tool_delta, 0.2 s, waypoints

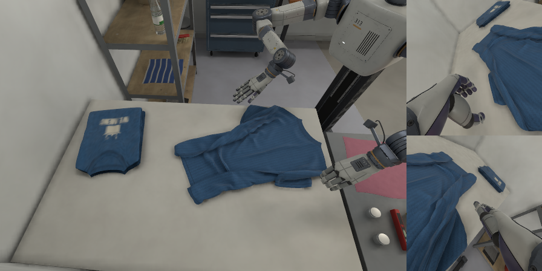R 239 751 694, 1 100 0, -95 1 -30, 29, tips 56 104 74, 27 144 97, 5 153 102, -18 145 97, -40 123 85. L 445 690 265, 1 100 1, 97 -1 23, 53, tips 15 -13 124, 21 -81 125, 4 -81 125, -12 -81 122, -27 -83 110. Base. Camera 1641, -2 84 54, 100 2 0

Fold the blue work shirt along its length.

R500500500500500500501t505496502i499497503m500499501r500501498l499501498 L500500500500500500499t500500500i500500500m500499500r500501500l500500500 B500500500
